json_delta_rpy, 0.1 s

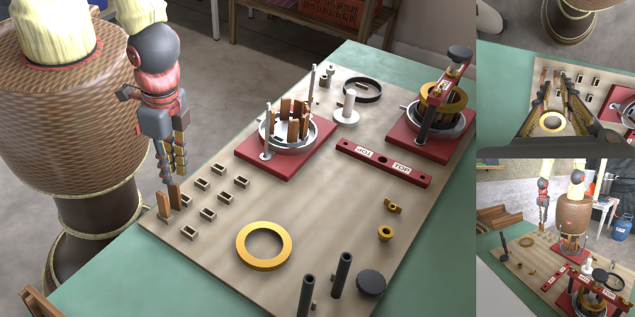R 365 -199 890, 0 0 -100, 13 99 0, 22. Camera 663 -780 1530, -19 70 -69, 96 26 0

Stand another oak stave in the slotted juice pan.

{"arm": {"position": {"x": 0.0, "y": 0.0, "z": -5.4}}}
